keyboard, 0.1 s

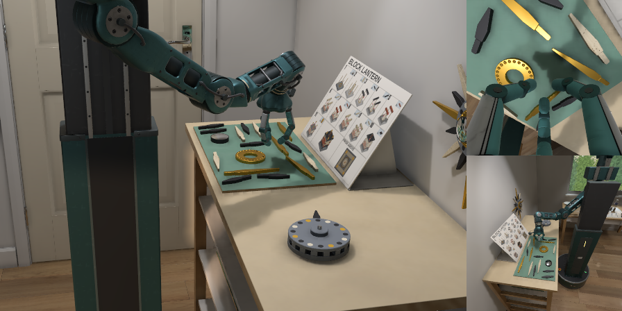R 128 657 1704, -1 100 0, 42 0 -91, 29, tips 0 -23 152, 19 11 152, -20 11 152. Base. Camera 742, 1 39 92, 100 -2 0

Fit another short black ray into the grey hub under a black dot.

B -6 0 0.0
